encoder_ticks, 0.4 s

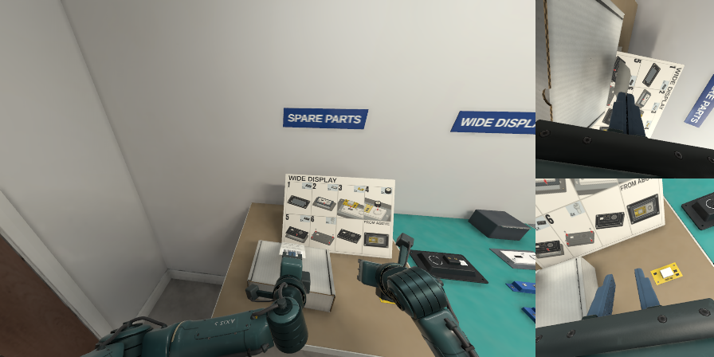R joints 11 22 -22 125 1 -87 34, 486 -209 151, 71 -7 -70, -10 -99 0, 30. L joints 31 16 -70 111 -32 -84 -19, 481 10 159, 94 0 -34, 34 0 94, 0. Torso joints 451. Base. Camera 119 16 606, 87 15 -48, 17 -98 0
2175,2300,1802,3469,2059,1056,2438,30,2395,2225,1250,3317,1685,1096,1837,0,451,0,0,2048

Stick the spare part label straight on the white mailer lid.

2175,2300,1802,3469,2060,1057,2438,30,2385,2219,1258,3294,1757,1091,1829,0,451,0,0,2048
